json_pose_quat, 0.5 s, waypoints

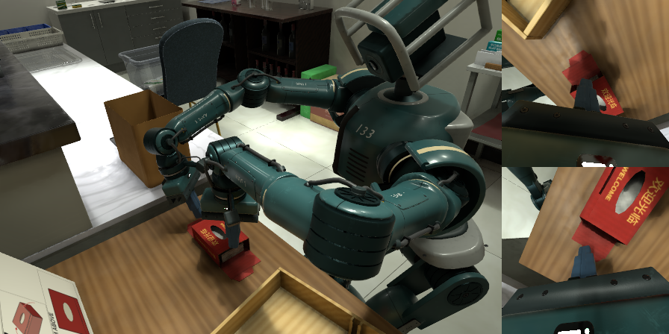R 505 26 31, -29 9 -95, 19 98 3, 0. L 409 173 69, 2 1 -100, 99 -15 2, 0. Base. Camera 354 718 600, 1 -84 -54, -100 2 -6
{"right": {"position": [0.505, 0.026, 0.031], "rotation": [0.152, -0.090, -0.984, -0.031], "gripper": 0.000}, "left": {"position": [0.409, 0.173, 0.069], "rotation": [0.004, 0.758, 0.653, 0.012], "gripper": 0.000}, "base": [0.000, 0.000, 0.000]}

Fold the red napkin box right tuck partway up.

{"right": {"position": [0.515, 0.021, 0.031], "rotation": [0.078, 0.086, -0.993, 0.020]}, "left": {"position": [0.405, 0.183, 0.067], "rotation": [-0.001, 0.866, 0.500, 0.012]}}
